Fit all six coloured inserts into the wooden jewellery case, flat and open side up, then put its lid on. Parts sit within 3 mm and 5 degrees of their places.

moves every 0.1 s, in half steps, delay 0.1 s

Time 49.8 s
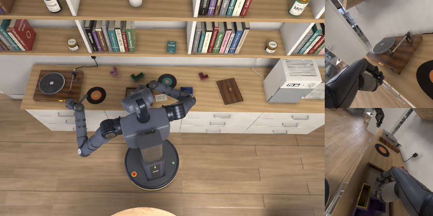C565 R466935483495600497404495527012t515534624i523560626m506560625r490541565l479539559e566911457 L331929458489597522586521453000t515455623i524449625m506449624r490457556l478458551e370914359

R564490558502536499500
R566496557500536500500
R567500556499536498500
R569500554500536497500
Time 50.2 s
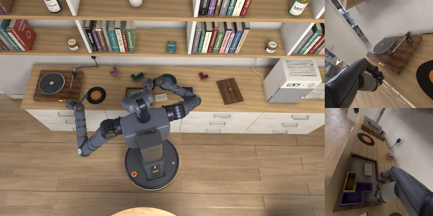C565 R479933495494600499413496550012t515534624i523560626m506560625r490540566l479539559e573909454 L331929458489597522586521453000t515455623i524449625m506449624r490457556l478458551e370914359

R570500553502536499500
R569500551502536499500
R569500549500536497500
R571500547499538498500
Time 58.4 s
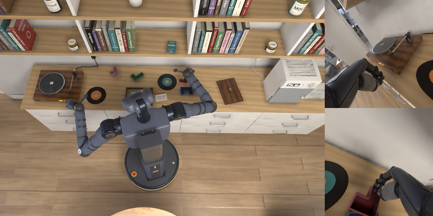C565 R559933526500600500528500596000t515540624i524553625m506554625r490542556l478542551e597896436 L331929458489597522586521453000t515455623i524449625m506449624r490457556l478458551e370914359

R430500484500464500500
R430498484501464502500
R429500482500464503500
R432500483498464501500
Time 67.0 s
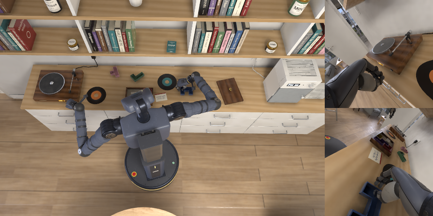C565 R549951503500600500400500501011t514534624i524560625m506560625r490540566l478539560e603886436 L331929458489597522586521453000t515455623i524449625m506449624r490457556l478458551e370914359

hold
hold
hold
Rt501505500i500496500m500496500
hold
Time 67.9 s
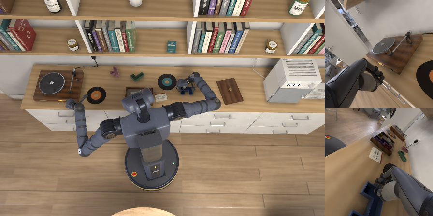C565 R549952503500600500400500501001t515539625i524554626m506554625r490540566l478539560e602886436 L331929458489597522586521453000t515455623i524449625m506449624r490457556l478458551e370914359

Rt500504498i499498499m500499499
Rt501511496i498496498m500497498r500500497l501501498
R500496500t502517493i498493497m499495496
R500486500r500500497l501500497
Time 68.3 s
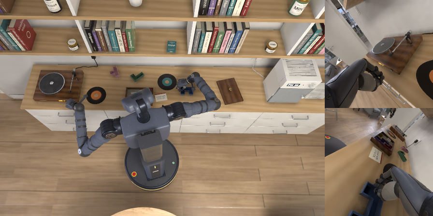C565 R549952503500600500400500501000t515540624i523553625m506554625r490540564l479540558e603886436 L331929458489597522586521453000t515455623i524449625m506449624r490457556l478458551e370914359

R500466500i499492497m499493497r500500497l501500497
R499444498t501514495r500500497
R499432498i498492497r500500497l500500498
R500434500r500500497l500500498
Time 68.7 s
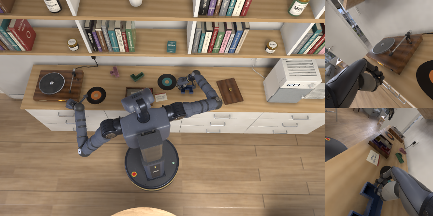C565 R549941503500600500400500501000t515540624i524553625m506553625r490540561l479540555e605880436 L331929458489597522586521453000t515455623i524449625m506449624r490457556l478458551e370914359

R500452500
Rt502515494i498493497m500494497r500501497l500501498
R500496500
hold
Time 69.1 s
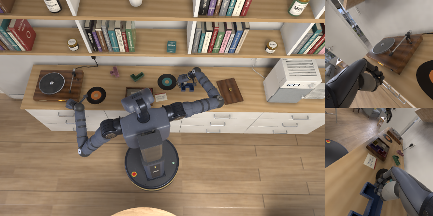C565 R549935503500600500400500501000t515540624i523553625m506553625r490540558l479540553e606876436 L331929458489597522586521453000t515455623i524449625m506449624r490457556l478458551e370914359

R500500500r500501499l500501498
R493498504500504500500
R481496509502508499500
R463494516500516497500r499501499
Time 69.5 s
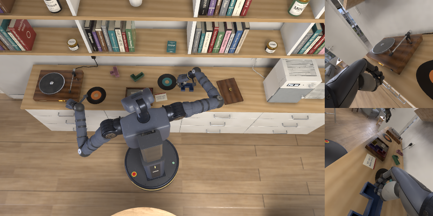C565 R548934504500600500400500503000t515540624i523553625m506553625r490541557l478541551e606877436 L331929458489597522586521453000t515455623i524449625m506449624r490457556l478458551e370914359

R442494524499526498500
R424494529500534500500
R419496529502538499500
R420498527502538499500
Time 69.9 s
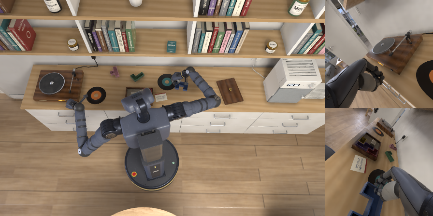C565 R532933510502600500404502527000t515540624i523553625m506553625r490542556l478541551e601885442 L331929458489597522586521453000t515455623i524449625m506449624r490457556l478458551e370914359

R420498524500538500500
R419498520500538500500
R421498516502538499500
R424500513502538499500
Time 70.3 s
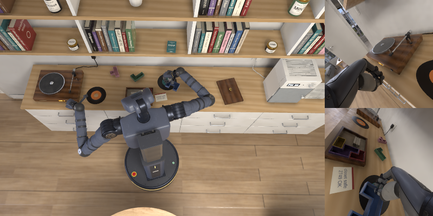C565 R517933514502600499413502550000t515540624i523553625m506553625r490542556l478541551e594892447 L331929458489597522586521453000t515455623i524449625m506449624r490457556l478458551e370914359

R424500510500538500500
R424500508500538500500
R427500505499538498500
R428498502499538498500
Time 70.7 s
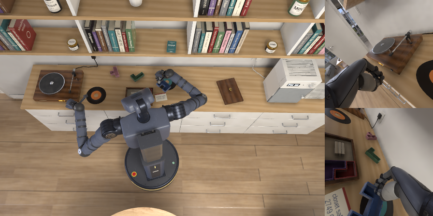C565 R498934516502600498434503575000t515540624i523553625m506553625r490542556l478541551e578903455 L331929458489597522586521453000t515455623i524449625m506449624r490457556l478458551e370914359

R426498498500538500500
R428498494500538500500
R428498491500538500500
R431500488499538498500
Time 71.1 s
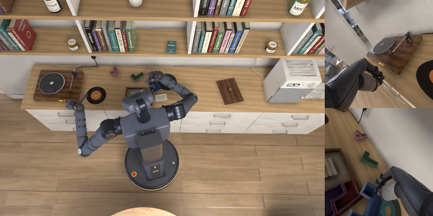C565 R485933515501600497455504589000t515540624i523553625m506553625r490542556l478541551e565909460 L331929458489597522586521453000t515455623i524449625m506449624r490457556l478458551e370914359

R432500485499536498500
R433502481500536500500
R433504479500538500500
R436510476499536498500
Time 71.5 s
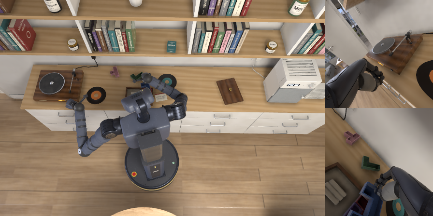C565 R470934512500600496482504598000t515540624i523553625m506553625r490542556l478541551e546915462 L331929458489597522586521453000t515455623i524449625m506449624r490457556l478458551e370914359

R441516475499534498500
R457522482500524500500e448508492
R481530490500510500500e483506493
R499528498
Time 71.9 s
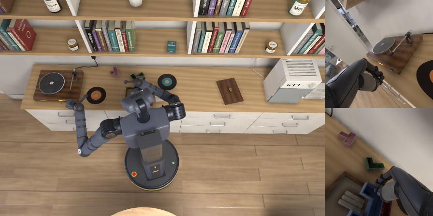C565 R458938507500600495503505600000t515540624i523553625m506553625r490542556l478541551e530918461 L331929458489597522586521453000t515455623i524449625m506449624r490457556l478458551e370914359

R503518500
R500508500
R500504500
hold
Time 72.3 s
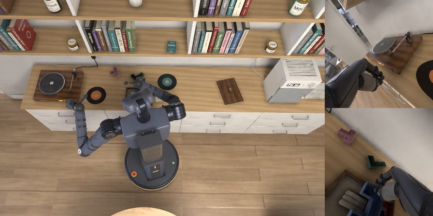C565 R459941507500600495503505600000t515540624i523553625m506553625r490542556l478541551e531918460 L331929458489597522586521453000t515455623i524449625m506449624r490457556l478458551e370914359

hold
hold
hold
R500502497
Rt501515495i499494498m500493496r500501500
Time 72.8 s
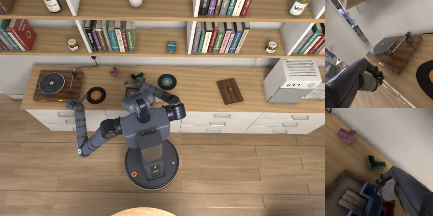C565 R459941507500600495503505600000t515540624i523553625m506553625r490542556l478541551e531918460 L331929458489597522586521453000t515455623i524449625m506449624r490457556l478458551e370914359

hold
hold
hold
R500500503497500500500
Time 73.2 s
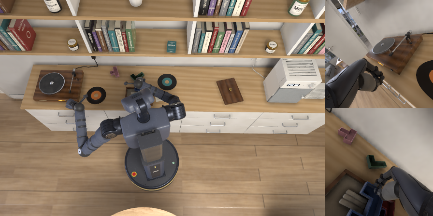C565 R459942507500600495503505600000t515540624i524553625m507553625r490543556l478541551e531919460 L331929458489597522586521453000t515455623i524449625m506449624r490457556l478458551e370914359

R500504503
R500506500
R503506497
R506504498
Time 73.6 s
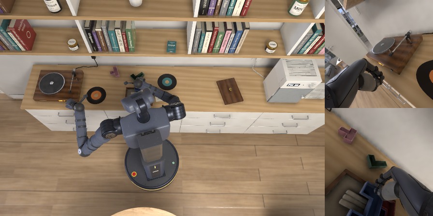C565 R459943507500600494503506600000t515540624i524553626m507553625r490543556l478541551e531919459 L331929458489597522586521453000t515455623i524449625m506449624r490457556l478458551e370914359

R504504499
R503504500
R502504499
R502504499
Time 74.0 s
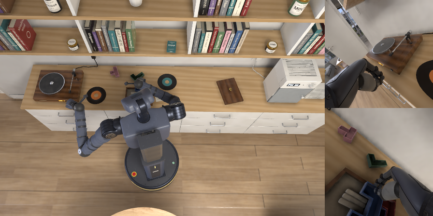C565 R460943507500600494503506600000t515540624i524553625m507553625r490543556l478541551e532919459 L331929458489597522586521453000t515455623i524449625m506449624r490457556l478458551e370914359

R500506497
R500508500
R500514500
R501516502
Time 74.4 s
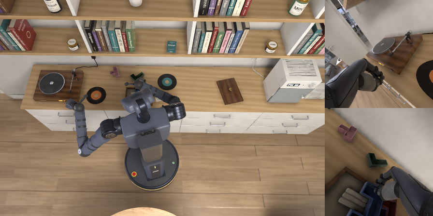C565 R460945507500600494503506600000t515540624i524553626m507553625r490543556l478541551e532919458 L331929458489597522586521453000t515455623i524449625m506449624r490457556l478458551e370914359

R501512502
hold
hold
hold
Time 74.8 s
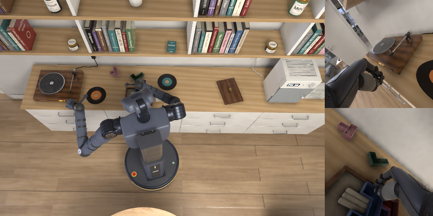C565 R460947507500600494503506600000t515540624i524553625m507553625r490543556l478541551e532920458 L331929458489597522586521453000t515455623i524449625m506449624r490457556l478458551e370914359

R500500500t501507498i499497499m499497499
R500502500t501500500i500499500m500499500
R500504500t500499500i500502500m500502500
R500504500t500498500i500503500m500503500
Rt500497500i500505500m500504500
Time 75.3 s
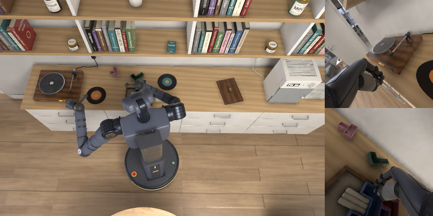C565 R460948507500600494503506600001t515538625i524554626m507554625r490543556l478541551e532920458 L331929458489597522586521453000t515455623i524449625m506449624r490457556l478458551e370914359

Rt500496499i500507500m500504500r500499502l500499501
Rt500497500i500507500m500503500r500498504l501497503
Ri500506500r500499503l501498505
R500500500t500496500i500508500m500505500r500499506 L501500502t501488495m500504498
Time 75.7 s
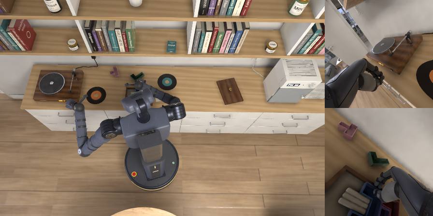C565 R460948507500600494503506600009t515534624i523558625m507558625r490542558l478540552e532920457 L331929458489597522586521453000t515455623i524449625m506449624r490457556l478458551e370914359

R500494500t500493500i500512501m500509501r500499505 L514502509499504498500t501494497i498503498m500501499r500501502l500501501
R500484500i500507501m500510501r500499505l500501503 L528504520497508500500t500504500i500496500m500495501r500501504l501503503
R507464499i500501500m500505500r500500502 L551506537496512498500t500511501i500492500m500492501r501503507l501502505
R521448497m500501500r500500502l500500503 L569510554495518497500t500511502i500493501r500502508
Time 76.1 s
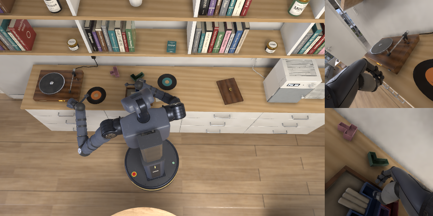C565 R460945507500600494503506600026t515528624i523570626m507568626r490540565l478539557e532919458 L336930461490597521584520449000t515457623i524447625m506446624r490458559l478460553e370915363

R556452494m500499500 L577512563493520498500m500495501l500500503
R587464487e574494496 L579512569493522498500r500500502
R599472485e589494489 L577506576493522498500i500499500r500500501l500500502
R593474488e582492484 L574504579493520498500r500500501
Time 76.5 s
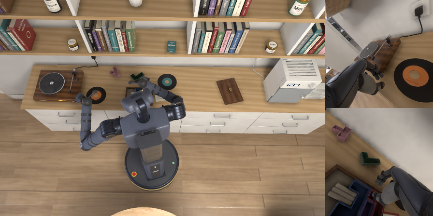C565 R474936505500600494503506600025t515527624i523567625m507567626r490540566l478539559e546918458 L352933475495598517575515436011t515466625i524440626m506440625r490460565l478460557e371917377

R566480490e559494488 L570504580493520498500
R539482493 L565502581493522498500l501500501
R517490498 L564500585495520497500
R506496500 L562498586496520498500
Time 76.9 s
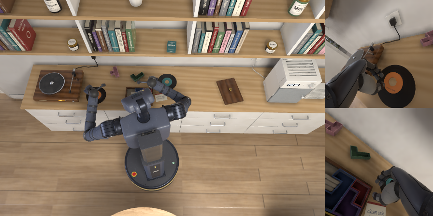C565 R486931503500600494503506600025t515527624i523567625m507567626r490540566l478539559e554917456 L367933493498599512564510424012t515467625i524440626m506440625r490460566l479460558e375918396

L561500588494520500500l500501501
L558500590494518500500
L556498592494518500500l500500501
L553498594494518500500
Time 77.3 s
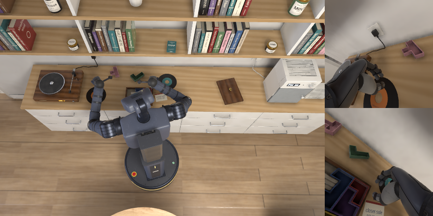C565 R487931503500600494503506600025t515527624i523567625m507567626r490540566l478539559e554917456 L380933513500600507553506415012t515467625i524440626m506440625r490460566l479461559e382914416

L550502594496518501500
L548506594496518501500
L545516594496516501500
L541526592496516501500
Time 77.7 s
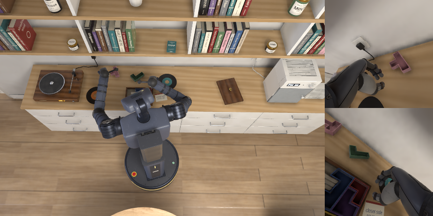C565 R487931503500600494503506600025t515527624i523567625m507567626r490540566l478539559e554917456 L390934531500600502542502409012t515467625i524440626m506440625r490460566l479461560e389908430

L532538570497512500500
L518544545500508500500
L507538520
L500524506
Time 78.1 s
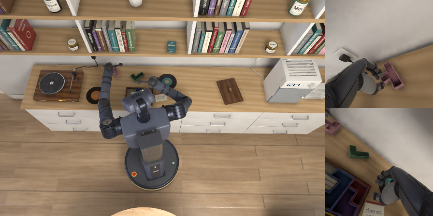C565 R487931503500600494503506600025t515527624i523567625m507567626r490540566l478539559e554917456 L397942547500600499533499406012t515467625i524440626m506440625r490460566l479461560e400898444

L499512498
L499506498
R500500500
hold
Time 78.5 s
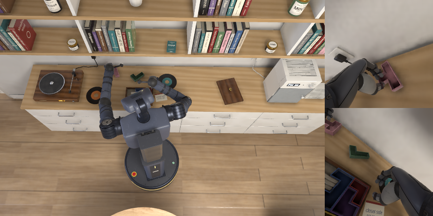C565 R487931503500600494503506600025t515527624i523567625m507567626r490540566l478539559e554917456 L397944547500600500533500406012t515467625i524440626m506440625r490460566l479461560e400898444

L499502498
L499512498
L500522500
L500528500
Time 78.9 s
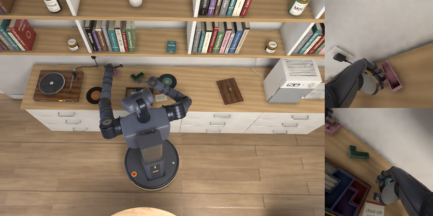C565 R486931503500600494503506600025t515527624i523567625m507567626r490540566l478539559e554917456 L397947547500600500533500406012t515467625i524440626m506440625r490460566l479461560e401899443

L500524500
L500520500
L500514500
hold
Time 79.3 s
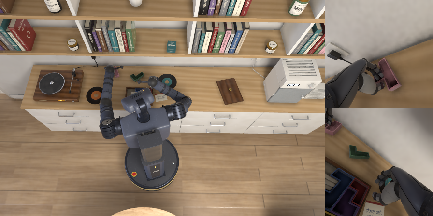C565 R486931503500600494503506600025t515527624i523567625m507567626r490540566l478539559e554917456 L397951547500600500533500406012t515467625i524440626m506440625r490460566l479461560e402899444

hold
L500504500t500494500i500506500m500504500
hold
Lt500494500i500506500m500505500
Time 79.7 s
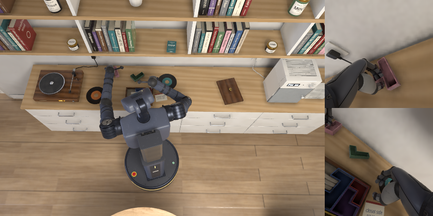C565 R486931503500600494503506600025t515527624i523567625m507567626r490540566l478539559e554917456 L397952547500600500533500406007t515464625i524442626m506442625r490460566l479461560e402899443

Lt500494499i500506499m500505500
Lt500498500i500504500m500505500
Lt500495498i499503499m500501499
L500494500t501488496i498505498m500503498r500500498l500500498
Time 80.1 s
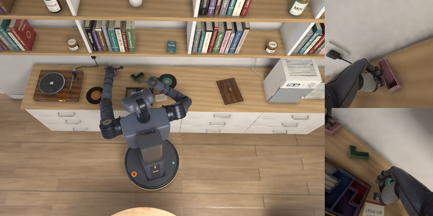C565 R486931503500600494503506600025t515527624i523567625m507567626r490540566l478539559e554917456 L397952547500600500533500406000t515462625i524447626m506446626r490460566l479461560e402899444

L500484500t501482493i498507496m500505496r500500497
L500466500t502482493i498508496m500507496l501500497
L500444500t502483494r500500497
L499434498t502484494r500500497l501499497
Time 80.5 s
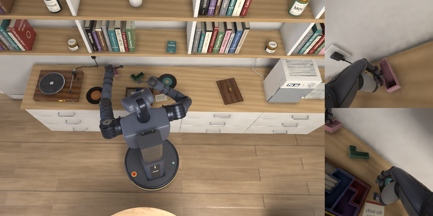C565 R486931503500600494503506600025t515527624i523567625m507567626r490540566l478539559e554917456 L397945547500600500533500406000t515459624i524447625m507446625r490460563l479461557e401898443

L499436498
L500452500m499508496r500500497l500500498
Ll500500498
L500496500r500499497l500500498
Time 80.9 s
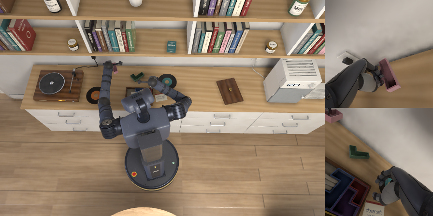C565 R487931503500600494503506600025t515527624i523567625m507567626r490540566l478539559e554917456 L397935547500600500533500406000t515459624i524447625m507446625r490460560l479460554e399897444

hold
Lr500499498l500499498
L503498495500502500500
L509494486500508500500e484508488
L516494473502518499500r499499499l500499499
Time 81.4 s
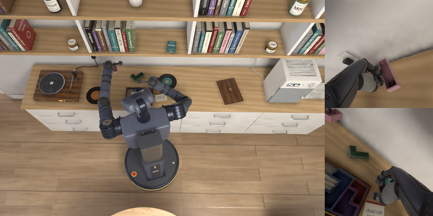C565 R487931503500600494503506600025t515527624i523567625m507567626r490540566l478539559e554917456 L398935546500600500532500405000t515459624i524447625m507446625r490459557l478459552e398897443

L524494455502528499500
L534496444502534499500
L537494442503536500500r500498499
L535496443503538500500
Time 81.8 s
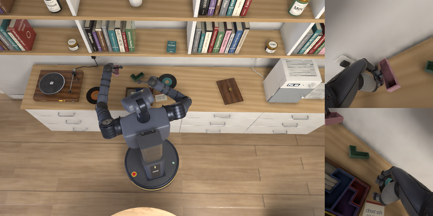C565 R486931503500600494503506600025t515527624i523567625m507567626r490540566l478539559e554917456 L404933536500600502511502401000t515459624i524447625m507446625r490458556l478458551e391906434

L535498443500538500500
L535500443499538498500
L535500446500538497500
L535500446500538497500
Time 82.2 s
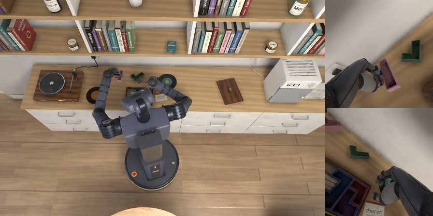C565 R486931503500600494503506600025t515527624i523567625m507567626r490540566l478539559e554917456 L412933524501600503482503402000t515459624i524447625m507446625r490457556l478458551e386910425

L533500447502538499500
L533500450502538499500
L533500453500538497500
L530500452500538497500
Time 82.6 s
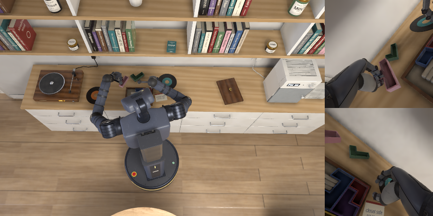C565 R486931503500600494503506600025t515527624i523567625m507567626r490540566l478539559e554917456 L419933513502600504455504411000t515459624i524447625m507446625r490457556l478458551e382913419

L531500454500538497500t503484494
L530500455502538499500
L530500455499538498500
L527500458499538498500
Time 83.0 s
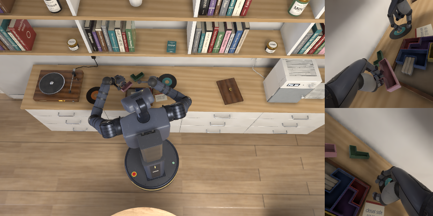C565 R486931503500600494503506600025t515527624i523567625m507567626r490540566l478539559e554917456 L425933504504600504434506425000t516459624i524447625m507446625r490457556l478458551e380913416

L525498462500538497500
L525500462500538497500
L525500465500538497500
L524500466499536498500
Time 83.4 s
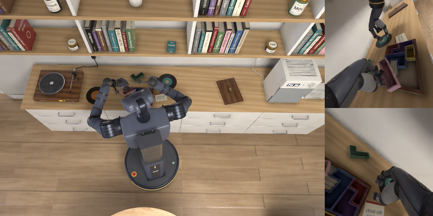C565 R486931503500600494503506600025t515527624i523567625m507567626r490540566l478539559e554917456 L432933494506600503414507450000t516459624i524447625m507446625r490457556l478458551e379913415

L522502467499536498500
L521504469500538497500
L519504473500538497500
L519508476499536498500
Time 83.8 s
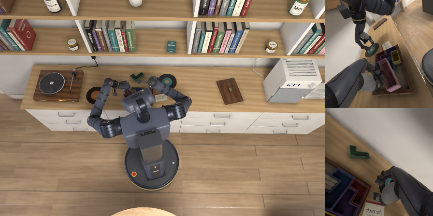C565 R486931503500600494503506600025t515527624i523567625m507567626r490540566l478539559e554917456 L437934487508600501403508476000t516459624i524447625m507446625r490457556l478458551e379912416

L517516477499536498500
L511524485499526498500
L505530493500512500500
L502528499
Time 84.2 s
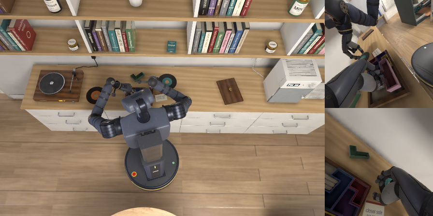C565 R487931503500600494503506600025t515527624i523567625m507567626r490540566l478539559e554917456 L440938483509600498400509498000t516459624i524447625m507446625r490457556l478458551e381912418

L500518500
L500508500
hold
hold
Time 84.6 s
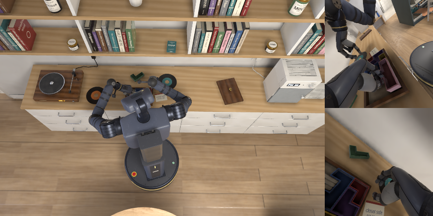C565 R486931503500600494503506600025t515527624i523567625m507567626r490540566l478539559e554917456 L440941483509600499400509498000t516459624i524447625m507446625r490457556l478458551e381913417

L498504501
L498508501500502500500
L500512500
L500514500
